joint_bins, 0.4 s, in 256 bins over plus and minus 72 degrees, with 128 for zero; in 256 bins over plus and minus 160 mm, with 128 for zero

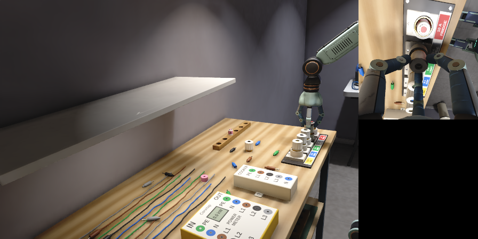R joints -6 -3 121 -1 51 -152, 347 36 86, 1 0 -100, -93 37 -1, 34, tips 0 -24 147, 22 12 147, -22 13 147. Torso joints 164. Base. Camera 100 1254 514, 59 -75 -30, -80 -60 -9

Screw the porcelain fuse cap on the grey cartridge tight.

128 128 128 128 128 213 28 128 141 121 108 116 116 148 116 117 128 128 128 128
